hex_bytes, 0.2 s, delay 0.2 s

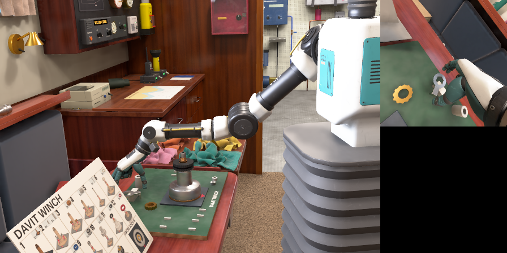R -239 608 1317, 0 100 0, -97 0 -22, 84, tips 15 -3 124, 23 96 126, 6 96 125, -10 40 66, -21 39 59. Base. Camera 677, -1 28 96, 100 4 0

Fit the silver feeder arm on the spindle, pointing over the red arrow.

80680086E81881280020C800800800800800800800800800800800800800800800800800800
